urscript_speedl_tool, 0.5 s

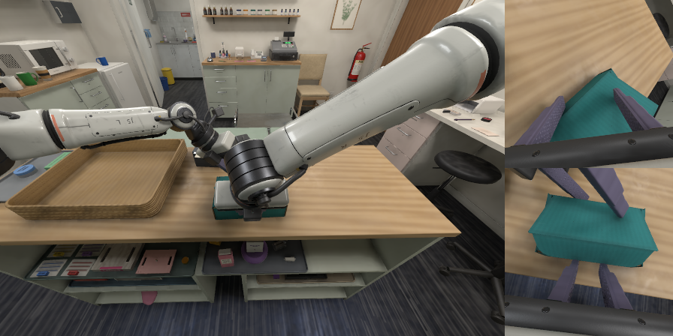R -5 375 261, -2 91 41, 100 0 5, 39. L -9 374 393, 62 78 6, 72 -54 -43, 93. Base. Head 0 41. Camera 446, 0 66 75, 100 0 0

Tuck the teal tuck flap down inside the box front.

speedl(in_tool([0.029, 0.000, 0.003, -0.01, -0.35, 0.00]), a=5) # right
rq_move(178) # right
speedl(in_tool([0.000, 0.001, -0.002, 0.01, -0.01, 0.00]), a=5) # left
rq_move(70) # left
set_base([0.000, 0.000, 0.000])
set_head([0.00, 0.00])
